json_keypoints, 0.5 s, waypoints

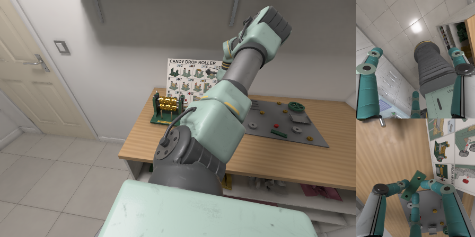R -82 -784 161, 0 -1 -100, -67 -74 0, 26, tips 0 -23 146, 18 10 146, -17 10 145. L 452 11 433, 0 0 -100, 0 -100 0, 142, tips 0 82 147, 71 -41 147, -71 -41 147. Base. Head -80 42. Camera 36 -86 581, 13 -73 -67, -98 -18 0
{"right": {"points": [-82.6, -782.9, 281.1, -66.5, -766.5, 161.1, -97.6, -800.8, 161.2], "thumb": [0.0, -23.5, 146.4], "index": [17.9, 10.4, 145.6], "middle": [-16.7, 9.6, 145.0]}, "left": {"points": [451.7, 10.9, 553.1, 451.6, -70.0, 432.9, 451.6, 92.1, 433.2], "thumb": [0.0, 82.0, 146.6], "index": [71.1, -41.0, 146.5], "middle": [-71.1, -41.0, 146.5]}, "base": [0.0, 0.0, 0.000], "head": [-1.394, 0.734]}

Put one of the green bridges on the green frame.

{"right": {"points": [122.5, -753.2, 323.5, 143.7, -750.0, 204.4, 114.6, -760.3, 203.0], "thumb": [0.0, -15.1, 143.5], "index": [18.8, 5.7, 145.1], "middle": [-15.7, 3.5, 143.5]}, "left": {"points": [452.3, 10.2, 552.9, 452.0, -70.6, 432.8, 451.9, 91.5, 433.0]}, "base": [0.2, 0.0, 0.000], "head": [-1.392, 0.734]}
